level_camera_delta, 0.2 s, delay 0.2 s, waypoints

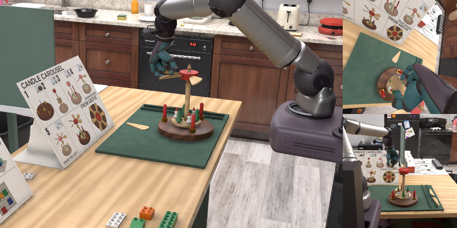R 10 450 1666, 49 86 -15, -66 48 58, 18, tips 17 23 107, 17 68 108, 7 45 63, -10 43 56, -22 42 51. Base. Camera 689, 1 33 94, 100 -4 0

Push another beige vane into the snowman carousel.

R505501505500500500485t500511496i502490495m500500501r500499500l501500500 B500500500
